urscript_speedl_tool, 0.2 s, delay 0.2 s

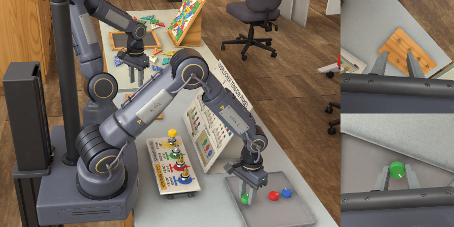R 261 945 1146, 0 100 0, -58 0 81, 31. L -129 798 1697, 0 100 0, -74 0 67, 39. Base. Camera 1839, 1 49 87, 100 -1 0

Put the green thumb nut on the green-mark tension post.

speedl(in_tool([-0.004, 0.172, -0.084, 0.01, 0.00, -1.90]), a=5) # right
rq_move(206) # right
speedl(in_tool([0.000, 0.000, 0.000, 0.00, 0.00, 0.00]), a=5) # left
rq_move(164) # left
set_base([0.000, 0.000, 0.00])
